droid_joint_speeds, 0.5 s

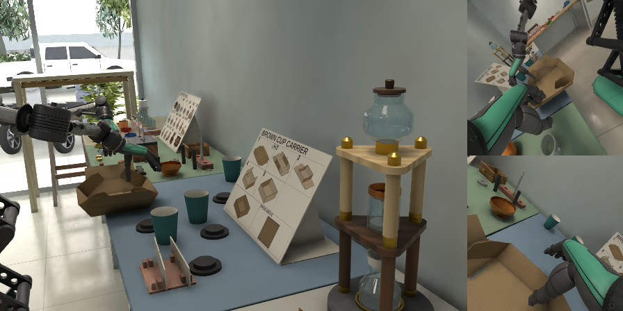R joints 82 29 -99 96 28 -58 80, 572 -15 98, 18 3 -98, 97 17 18, 92, tips 15 -8 124, 21 97 127, 4 102 125, -13 102 122, -27 98 105. L joints 36 46 -22 85 98 -90 -74, 474 243 129, -1 -17 -98, 1 98 -17, 47, tips 15 -34 124, 21 -96 126, 4 -96 125, -13 -96 122, -28 -96 107. Torso joints 267. Base. Camera 337 -1595 557, 34 91 -25, 93 -36 -4

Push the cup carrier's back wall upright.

[-0.26, -0.13, -0.10, -0.30, -0.31, 0.20, 0.18, 0.03, 0.000, 0.000, 0.000, 0.000, 0.000, 0.000, 0.000, 0.000, 0.000, 0.000, 0.000, 0.000, 0.000, 0.000, 0.000, 0.00, 0.00, 0.00, 0.00, 0.00, 0.00, 0.00, 0.51, 0.000, 0.000, 0.000, 0.000, 0.000, 0.000, 0.000, 0.000, 0.000, 0.000, 0.000, 0.000, 0.002, 0.006, 0.002, 0.000, 0.000, 0.000, 0.000]
